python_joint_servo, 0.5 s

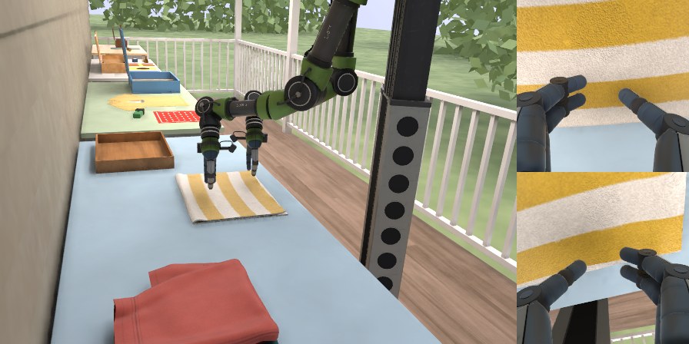R joints -24 -7 90 40 -78 93, 365 -19 60, 0 0 -100, 25 -97 1, 38, tips 0 -28 145, 12 27 146, -12 27 146. L joints -20 12 67 -33 -103 -56, 484 137 59, 0 0 -100, -26 97 0, 36, tips 0 27 144, 12 -27 146, -12 -27 146. Torso joints 797. Base. Camera 163 1497 598, 11 -93 -34, -99 -13 4
right.servo_j([-0.421, -0.118, 1.568, 0.697, -1.370, 1.618])
right.gripper.move(0.038)
right.move_thumb(0.000, -0.028, 0.145)
right.move_index(0.012, 0.027, 0.146)
right.move_middle(-0.012, 0.027, 0.146)
left.servo_j([-0.344, 0.216, 1.176, -0.570, -1.797, -0.981])
left.gripper.move(0.036)
left.move_thumb(0.000, 0.027, 0.144)
left.move_index(0.012, -0.027, 0.146)
left.move_middle(-0.012, -0.027, 0.146)
torso.move(0.797)
base.move(0.000, 0.000, 0.000)

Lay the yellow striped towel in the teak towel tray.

right.servo_j([-0.618, -0.070, 1.479, 0.707, -1.313, 1.625])
right.gripper.move(0.044)
right.move_thumb(0.000, -0.031, 0.145)
right.move_index(0.012, 0.030, 0.146)
right.move_middle(-0.012, 0.031, 0.147)
left.servo_j([-0.277, 0.405, 0.860, -0.525, -1.727, -0.844])
left.gripper.move(0.045)
left.move_thumb(0.000, 0.032, 0.145)
left.move_index(0.012, -0.030, 0.147)
left.move_middle(-0.012, -0.031, 0.147)
